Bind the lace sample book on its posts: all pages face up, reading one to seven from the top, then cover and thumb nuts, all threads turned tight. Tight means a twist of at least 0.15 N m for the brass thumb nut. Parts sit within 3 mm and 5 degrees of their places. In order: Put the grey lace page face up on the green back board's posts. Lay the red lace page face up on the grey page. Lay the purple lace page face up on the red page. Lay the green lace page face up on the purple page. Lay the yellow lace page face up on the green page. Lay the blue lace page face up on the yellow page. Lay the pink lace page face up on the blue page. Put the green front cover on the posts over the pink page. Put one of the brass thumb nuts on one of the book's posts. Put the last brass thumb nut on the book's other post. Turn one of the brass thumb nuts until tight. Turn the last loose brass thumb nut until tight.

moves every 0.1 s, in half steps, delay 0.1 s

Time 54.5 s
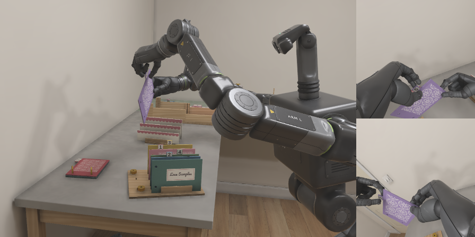C514 R477546541474524407403492525000t515541623i522553625m506551625r490542556l478542551e565559634 L473527518491583556595524481013t515467625i524439625m506439625r490459564l479461558e535540431

R491528513495504488500 L507482480498506502500r500500502
R475540511491508474500 L515500477494514506500
R454550509486514457500e469498488 L526530472491526511500
R436558506481520441500e453490479 L538560468485540513500
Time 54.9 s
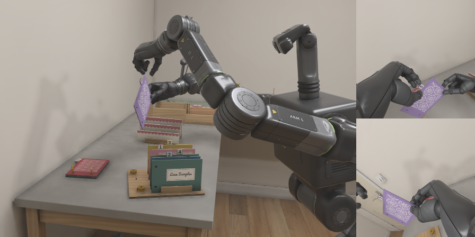C514 R471554543473523407405511530000t515541623i522553625m506551625r490542556l478542551e563560633 L476527514493584553592527470012t515467625i524439625m506439625r490459566l479461559e536542427

R424560502476522433500 L548584465479550517500
R422564502474524427500 L558592465477556521500
R420568504474526423500 L564602462475560521500
R418562505476526425500t505540475r500501499 L564600462475562521500
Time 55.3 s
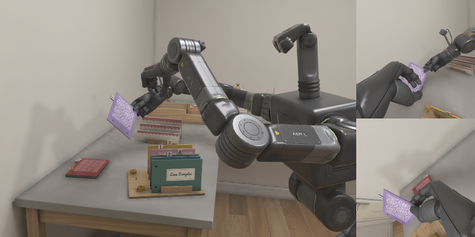C514 R454568544469522408430561538000t515541623i522553625m506551625r490542556l478542551e549559625 L487547506499591540569530434012t515467625i524439625m506439625r490459566l479461559e537557417

R418564505476524425500 L564600464475562521500
R418564503476524425500 L560600465475560519500
R424564502476524431500 L556596467477552517500e516550471
R436562502481520443500 L545586473483542515500e515542477
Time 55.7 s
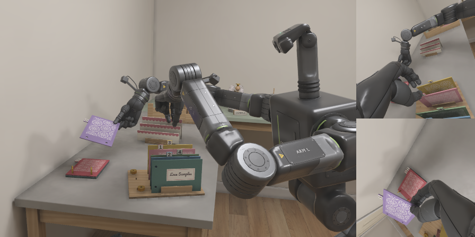C514 R437582545465523409478592532000t515541623i522553625m506551625r490543556l478542551e532559610 L499568499499597524532524408012t515467625i524439625m506439625r490459566l479461559e541570410

R454562505486516459500 L533572482489530511500
R474556503491510474500 L520556491492516504500
R488550503495506488500 L510540495496506500500
R498534500 L504526498
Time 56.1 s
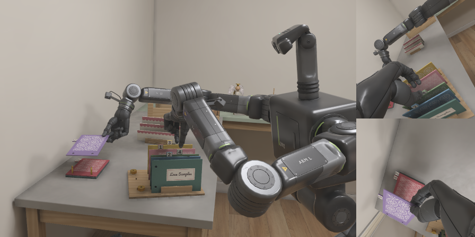C514 R430595545464524410501597525000t515541623i522553625m506551625r490543556l478542551e525563599 L503581496497598519517519403012t515467625i524439625m506439625r490459566l479461559e543577407

R500518500 L502514498
hold
R502498500
hold
Rt504540476i496479489
L502498500
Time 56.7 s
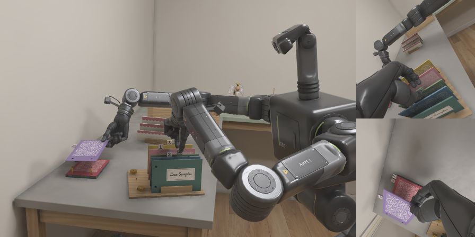C514 R430597545464524410501597526000t515541623i522553625m506551625r490543556l478542551e525565599 L503583496497598519517519403012t515467625i524439625m506439625r490459566l479461559e543578407

R502502500502500502500 L502504500500500502500
R502510500502500504500 L502510500
R502518500502500506500 L500518498
R502520500500500508500 L500522498
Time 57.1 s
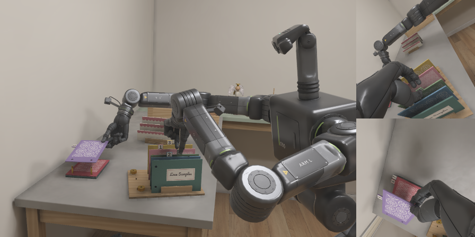C514 R430599546463525410500596527000t515541623i523552625m506551625r490543556l478542551e525566600 L503585496497598519517519403012t515467625i524439625m506439625r490459566l479461559e544579407

R502518498500500506500e502506504 L500520498
R502516498 L500514498
R502512498504500502500 L502508498
R504510498 L502502498
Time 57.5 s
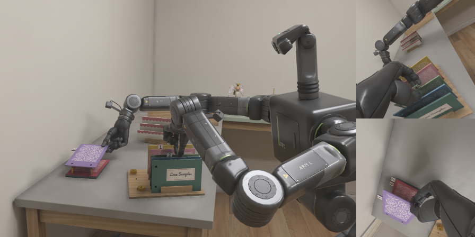C514 R429604546462524410497596527000t515541623i523552625m506551625r490543556l478542551e526567601 L502589496497598519517519403012t515467625i524439625m506439625r490459566l479461559e545581406

R504506496506500500500
R502502496508500500500
R502498496
R504498496504500500500
